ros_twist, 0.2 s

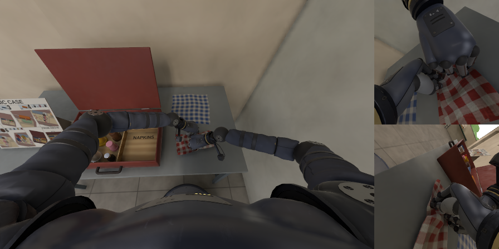R 396 -63 18, 23 6 -97, -13 99 4, 0, tips 16 50 124, 24 49 125, 6 47 125, -10 43 56, -22 41 51. L 471 -55 17, 0 -1 -100, -12 99 -1, 0, tips 15 -35 125, 25 -48 125, 6 -49 125, -10 -43 56, -22 -42 51. Base. Head -3 58. Camera 118 -3 726, 53 -3 -85, -5 -100 0

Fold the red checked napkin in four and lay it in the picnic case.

right_twist: {linear: {x: 0.002, y: -0.008, z: 0.062}, angular: {x: 0.00, y: -0.04, z: 0.04}}
right_gripper: {position: 0.000}
right_thumb: {thumb_x: -0.020, thumb_y: -0.208, thumb_z: 0.089}
right_index: {index_x: 0.024, index_y: 0.118, index_z: 0.036}
right_middle: {middle_x: 0.009, middle_y: 0.150, middle_z: 0.055}
right_ring: {ring_x: 0.003, ring_y: -0.003, ring_z: 0.014}
right_little: {little_x: 0.002, little_y: -0.006, little_z: 0.022}
left_twist: {linear: {x: 0.000, y: 0.000, z: 0.000}, angular: {x: 0.00, y: 0.00, z: 0.00}}
left_gripper: {position: 0.000}
left_thumb: {thumb_x: 0.000, thumb_y: 0.000, thumb_z: 0.000}
left_index: {index_x: 0.000, index_y: 0.000, index_z: 0.000}
left_middle: {middle_x: 0.000, middle_y: 0.000, middle_z: 0.000}
left_ring: {ring_x: 0.000, ring_y: 0.000, ring_z: 0.000}
left_little: {little_x: 0.000, little_y: 0.000, little_z: 0.000}
cmd_vel: {linear: {x: 0.000, y: 0.000}, angular: {z: 0.00}}
head: {pan: 0.00, tilt: 0.00}
